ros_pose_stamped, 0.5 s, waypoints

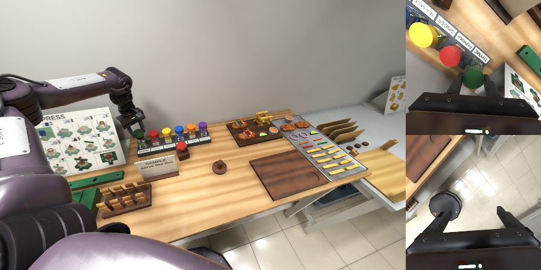R 362 -506 269, 0 0 -100, 0 -100 0, 110. L 496 522 133, 0 0 -100, -94 34 0, 47. Base. Head 20 44. Camera 132 29 619, 67 25 -70, 34 -94 0
right_pose: {position: {x: 0.3624, y: -0.5056, z: 0.2689}, orientation: {x: -1.000, y: 0.000, z: 0.001, w: 0.001}}
right_gripper: {position: 0.1100}
left_pose: {position: {x: 0.4955, y: 0.5223, z: 0.1334}, orientation: {x: -0.575, y: 0.818, z: 0.000, w: 0.001}}
left_gripper: {position: 0.0466}
base: {forward: 0.0000, left: 0.0000, turn_left: 0.000}
head: {pan: 0.352, tilt: 0.775}

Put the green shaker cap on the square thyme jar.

right_pose: {position: {x: 0.3619, y: -0.5066, z: 0.2685}, orientation: {x: -1.000, y: 0.000, z: 0.001, w: 0.001}}
left_pose: {position: {x: 0.4947, y: 0.5212, z: 0.1318}, orientation: {x: -0.580, y: 0.815, z: 0.000, w: -0.003}}
left_gripper: {position: 0.0418}
base: {forward: 0.0001, left: -0.0001, turn_left: -0.001}
